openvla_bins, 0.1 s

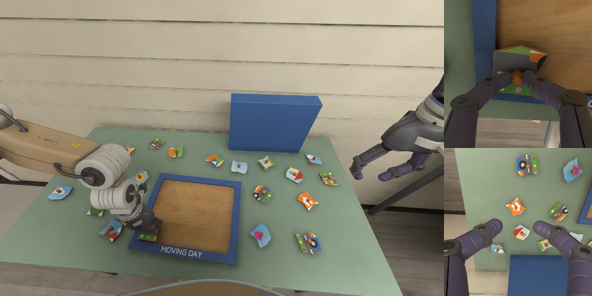R 313 56 361, 0 66 75, -100 -6 5, 33, tips 0 -25 146, 0 25 146. L -233 255 553, 0 66 75, 100 -2 3, 8, tips 0 11 146, 0 -13 147. Base. Head 5 48. Camera 634, 0 -66 -75

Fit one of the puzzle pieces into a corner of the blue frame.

128 128 128 128 128 128 69 128 128 128 128 128 128 128 129 129 128 128 128 0 128 128 128 128 128 128 128 128 128 128 128
